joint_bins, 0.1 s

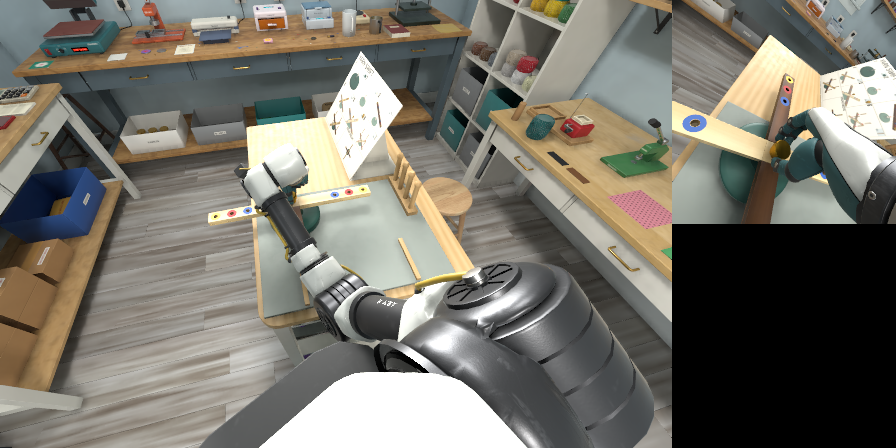R joints 27 -1 88 -19 -83 29, 566 -275 109, 0 1 -100, 85 -53 0, 24, tips 15 27 124, 25 65 126, 7 66 125, -9 41 57, -21 40 52. Torso joints 452. Base. Head -37 52. Camera 53 -48 668, 49 -37 -79, -60 -80 0

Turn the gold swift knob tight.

138 123 106 107 114 170 23 128 128 128 128 128 128 128 128 128 128 128 128 128 128 128 128 128 128 128 128 128
